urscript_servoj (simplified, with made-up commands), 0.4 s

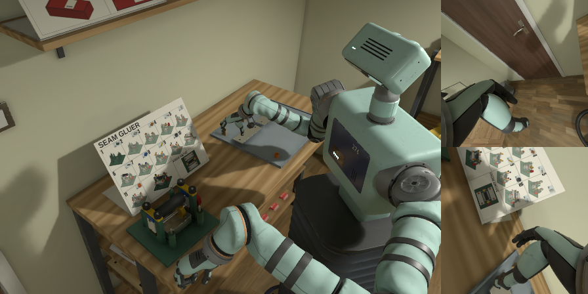R joints -17 28 35 130 54 -108 47, 265 -528 122, -10 -17 -98, 85 -53 0, 68, tips 13 -1 104, 20 79 105, 5 80 105. L joints 68 63 -48 102 88 -95 80, 557 233 292, 0 1 -100, -100 0 0, 20, tips 13 -16 104, 12 -62 105, 5 -36 62. Torso joints 316. Base. Camera 597 663 992, -18 -77 -61, -97 23 0
right: servoj([-0.2918, 0.4874, 0.6126, 2.2683, 0.9510, -1.8901, 0.8131])
right: rq_move(39)
right: set_thumb([0.013, -0.001, 0.104])
right: set_index([0.020, 0.079, 0.105])
right: set_middle([0.005, 0.080, 0.105])
left: servoj([1.1933, 1.0917, -0.8443, 1.7757, 1.5326, -1.6544, 1.3924])
left: rq_move(191)
left: set_thumb([0.013, -0.016, 0.104])
left: set_index([0.012, -0.062, 0.105])
left: set_middle([0.005, -0.036, 0.062])
set_torso([0.316])
set_base([0.000, 0.000, 0.0000])

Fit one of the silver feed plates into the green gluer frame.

right: servoj([-0.4260, 0.4278, 0.8094, 2.0882, 0.9624, -1.6052, 0.6885])
left: servoj([1.1938, 1.0906, -0.8449, 1.7740, 1.5320, -1.6548, 1.3918])
set_base([0.000, 0.000, -0.0001])
